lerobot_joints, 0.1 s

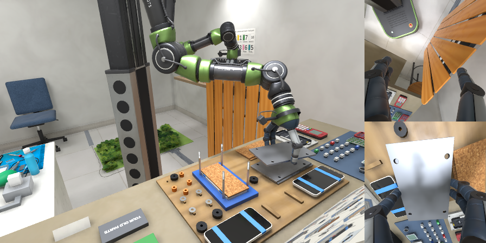R joints 7 6 79 -36 -65 -114, 529 -333 73, 1 0 -100, -46 89 0, 95, tips 0 -57 146, 12 55 147, -12 55 147. L joints -6 -17 125 -38 -93 -114, 372 261 210, 1 0 -100, 38 92 0, 126, tips 0 75 145, 12 -74 147, -12 -74 147. Torso joints 840. Base. Camera 377 -976 429, -23 90 -37, 97 22 -7
{"right_j1.pos": 6.7, "right_j2.pos": 6.2, "right_j3.pos": 78.9, "right_j4.pos": -36.2, "right_j5.pos": -64.6, "right_j6.pos": -113.8, "right_grip.pos": 75, "right_thumb_x.pos": 0.0, "right_thumb_y.pos": -57.1, "right_thumb_z.pos": 145.5, "right_index_x.pos": 11.5, "right_index_y.pos": 54.8, "right_index_z.pos": 146.7, "right_middle_x.pos": -11.5, "right_middle_y.pos": 54.7, "right_middle_z.pos": 146.5, "left_j1.pos": -5.6, "left_j2.pos": -17.2, "left_j3.pos": 125.3, "left_j4.pos": -38.1, "left_j5.pos": -93.2, "left_j6.pos": -114.1, "left_grip.pos": 100, "left_thumb_x.pos": 0.0, "left_thumb_y.pos": 75.2, "left_thumb_z.pos": 145.4, "left_index_x.pos": 11.5, "left_index_y.pos": -74.1, "left_index_z.pos": 146.5, "left_middle_x.pos": -11.5, "left_middle_y.pos": -74.1, "left_middle_z.pos": 146.5, "t1.pos": 840.0, "forward.pos": 0.0, "left.pos": 0.0, "turn_left.pos": 0.0}

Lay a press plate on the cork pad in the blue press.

{"right_j1.pos": 5.7, "right_j2.pos": 7.7, "right_j3.pos": 83.0, "right_j4.pos": -38.2, "right_j5.pos": -76.9, "right_j6.pos": -106.5, "right_grip.pos": 63, "right_thumb_x.pos": 0.0, "right_thumb_y.pos": -43.6, "right_thumb_z.pos": 146.4, "right_index_x.pos": 11.5, "right_index_y.pos": 44.1, "right_index_z.pos": 147.1, "right_middle_x.pos": -11.5, "right_middle_y.pos": 42.9, "right_middle_z.pos": 146.9, "left_j1.pos": -5.6, "left_j2.pos": -17.2, "left_j3.pos": 125.3, "left_j4.pos": -38.1, "left_j5.pos": -93.2, "left_j6.pos": -114.1, "left_grip.pos": 100, "left_thumb_x.pos": 0.0, "left_thumb_y.pos": 75.2, "left_thumb_z.pos": 145.4, "left_index_x.pos": 11.5, "left_index_y.pos": -74.1, "left_index_z.pos": 146.5, "left_middle_x.pos": -11.5, "left_middle_y.pos": -74.1, "left_middle_z.pos": 146.5, "t1.pos": 840.1, "forward.pos": 0.0, "left.pos": 0.1, "turn_left.pos": 0.0}
